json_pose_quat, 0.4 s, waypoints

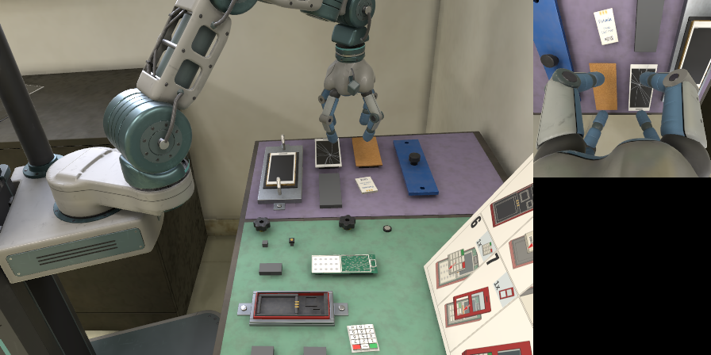R 610 73 85, -1 0 -100, -46 89 0, 84, tips 0 -52 157, 51 0 157, 0 51 157, -51 0 157. Base. Camera 260 -788 579, 14 82 -55, 97 -23 -9
{"arm": {"position": [0.610, 0.073, 0.085], "rotation": [0.003, 0.236, -0.972, -0.002], "gripper": 0.084, "thumb": [0.000, -0.052, 0.157], "index": [0.051, 0.000, 0.157], "middle": [0.000, 0.051, 0.157], "ring": [-0.051, 0.000, 0.157]}, "base": [0.000, 0.000, 0.000]}

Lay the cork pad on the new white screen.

{"arm": {"position": [0.655, 0.074, 0.060], "rotation": [-0.001, 0.236, -0.972, 0.000], "index": [0.052, 0.000, 0.158], "ring": [-0.052, 0.000, 0.157]}}
